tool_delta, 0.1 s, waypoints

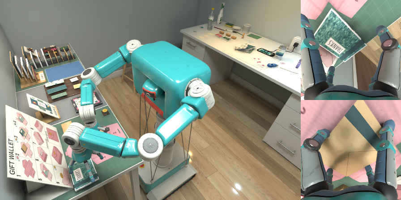R -308 863 654, 0 100 0, -86 0 -51, 107, tips 0 -60 124, 81 0 120, 0 60 124, -76 0 121. L -287 781 451, 0 100 -1, 86 0 51, 123, tips 0 68 123, 93 0 112, 0 -68 123, -93 0 112. Base. Camera 881, 0 66 75, 100 0 0

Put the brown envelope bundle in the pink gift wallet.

R500499505500500500486t500513501i504500497m500483501r501500500 L504493513501500500499t500500500i503500497m500500500r497500497 B500500500
